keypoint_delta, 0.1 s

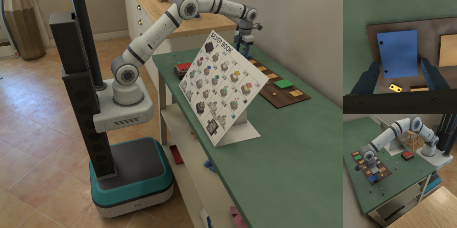R 396 627 1279, 1 100 -1, 39 -1 -92, 66. Base. Camera 1506, 0 64 77, 100 1 0

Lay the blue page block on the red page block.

R499502501
